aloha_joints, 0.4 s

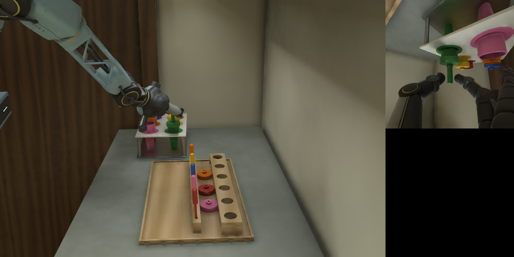R joints 57 59 60 127 -34 -15 -123, 725 105 157, 61 63 -49, -69 72 7, 21, tips 0 -23 176, 30 114 166, 0 21 178, -30 112 167. Torso joints 567. Camera 508 -1234 570, 20 92 -33, 98 -22 -2
[0.990, 1.027, 1.049, 2.224, -0.595, -0.264, -2.142, 0.14, 0.000, -0.023, 0.176, 0.030, 0.114, 0.166, 0.000, 0.021, 0.178, -0.030, 0.112, 0.167, 0.567]

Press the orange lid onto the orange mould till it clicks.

[0.998, 1.014, 1.063, 2.227, -0.593, -0.254, -2.132, 0.14, 0.000, -0.023, 0.176, 0.030, 0.124, 0.158, 0.000, 0.022, 0.178, -0.030, 0.124, 0.157, 0.567]
